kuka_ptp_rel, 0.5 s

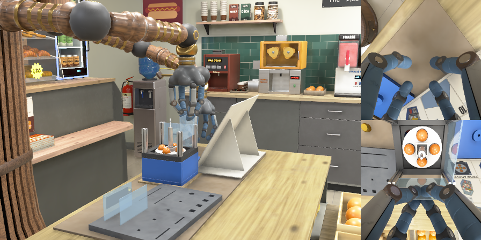R joints 29 84 -94 94 83 -88 36, 710 -71 253, 0 -2 -100, 88 48 -1, 3, tips 0 -11 179, 11 0 178, -1 12 178, -12 1 179. L joints 51 77 -106 86 77 -73 -66, 721 331 87, 0 -1 -100, 27 96 -1, 54, tips 0 36 179, 37 0 179, 0 -37 179, -36 0 179. Torso joints 515. Base. Camera 890 -1460 493, -14 97 -18, 99 14 -1

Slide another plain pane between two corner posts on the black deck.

R: PTP_REL {A1 -0.30, A2 -2.75, A3 -2.70, A4 -1.33, A5 -2.84, A6 2.68, A7 -0.41}
R: GRIP(0.0)
L: PTP_REL {A1 0.04, A2 0.01, A3 0.00, A4 0.08, A5 -0.02, A6 0.00, A7 0.04}
L: GRIP(53.8)
